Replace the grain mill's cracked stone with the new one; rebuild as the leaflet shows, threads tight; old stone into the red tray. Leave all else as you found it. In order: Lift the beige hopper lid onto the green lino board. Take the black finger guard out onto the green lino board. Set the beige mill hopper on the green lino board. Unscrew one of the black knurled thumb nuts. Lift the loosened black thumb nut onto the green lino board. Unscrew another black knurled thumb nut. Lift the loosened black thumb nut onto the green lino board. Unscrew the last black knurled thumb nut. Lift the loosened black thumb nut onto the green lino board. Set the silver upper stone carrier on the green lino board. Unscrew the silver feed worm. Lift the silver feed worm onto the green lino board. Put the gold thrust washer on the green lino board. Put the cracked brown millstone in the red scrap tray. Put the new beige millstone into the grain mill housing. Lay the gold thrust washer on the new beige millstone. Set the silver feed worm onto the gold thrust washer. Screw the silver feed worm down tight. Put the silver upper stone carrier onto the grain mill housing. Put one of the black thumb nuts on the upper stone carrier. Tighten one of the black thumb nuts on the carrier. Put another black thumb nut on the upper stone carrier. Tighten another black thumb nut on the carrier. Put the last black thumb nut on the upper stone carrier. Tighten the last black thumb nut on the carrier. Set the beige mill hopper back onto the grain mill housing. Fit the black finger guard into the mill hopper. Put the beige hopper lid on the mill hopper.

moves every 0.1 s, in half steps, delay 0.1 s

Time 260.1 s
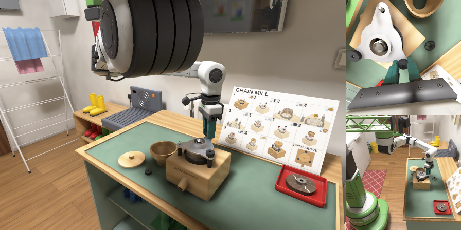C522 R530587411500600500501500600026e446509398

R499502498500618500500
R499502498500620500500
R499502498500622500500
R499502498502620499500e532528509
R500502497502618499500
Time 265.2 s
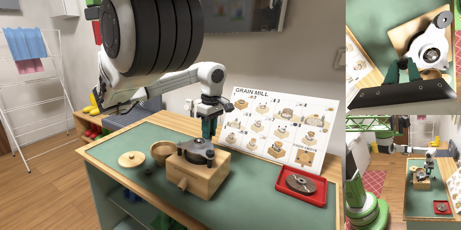C522 R530587411500600500412500453026e447535390

R500500497500622500500
R500500497500622500500e526464531
R500500497500622500500
R500500497500622500500
R500500497500620500500
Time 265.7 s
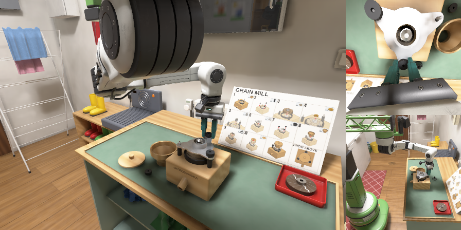C522 R530587411500600500419500558026e445524394

R500500497500614500500
R500500497500614500500
R500500497500618500500
R500500497500622500500
R500500497500622500500e537480522
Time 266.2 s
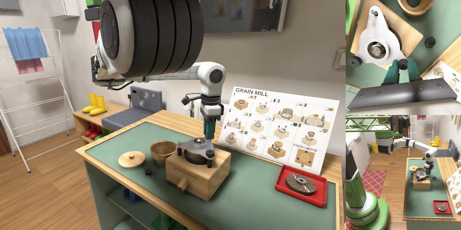C522 R530587411500600500512500599026e445517396

R500500497500622500500
R500500497500622500500
R500500497500622500500e538488521
R500500497500622500500
R500500497500620500500e535514514
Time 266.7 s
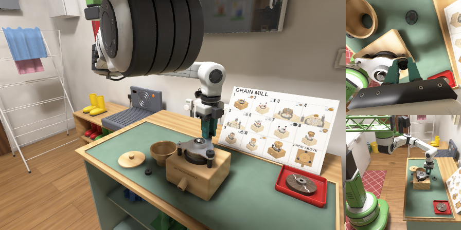C522 R530587411500600500594500533026e446509398

R500500497500618500500
R500500497500610500500
R500500497500594500500
R500500497500568500510
R500500497500534500500
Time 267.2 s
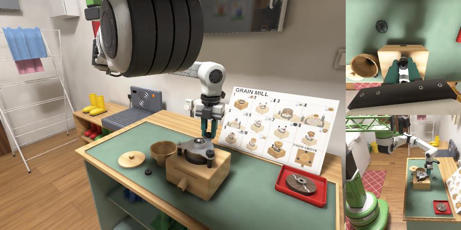C522 R530587411500600500581500442026e446508399

hold
hold
hold
hold
hold
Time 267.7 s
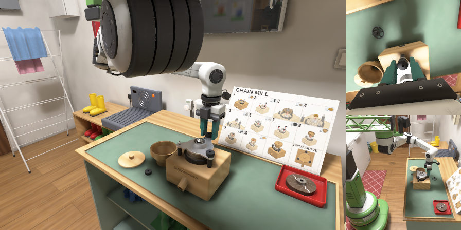C522 R531587410500600500576500435036e447508399

hold
R499498498500470500500
R499498498500436500500
R498500497500406500500
R498502497500388500500
R499500498501380502500e526538505
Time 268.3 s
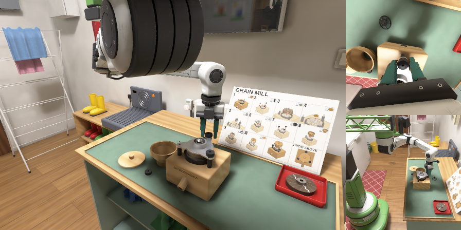C522 R531587411500600500600500491036e446513398

R499500498501378502500
R499500498500378500500
R498500497502378499500e528544501
R499500496500378500500
R500500497500378500500e532540503
